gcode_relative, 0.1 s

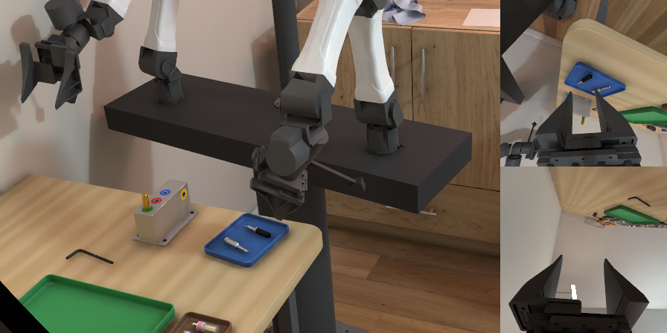R 437 -289 217, 93 32 -19, -35 92 -17, 75. L 361 257 71, 14 -60 -79, 81 53 -26, 41. Camera 1385 1083 888, -66 -57 -48, -60 79 -11

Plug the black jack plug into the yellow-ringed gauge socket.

T2 G91 G1 X3.3 Y-3.1 Z-2.5 A1.1 B-2.4 C-7.0 S38.0
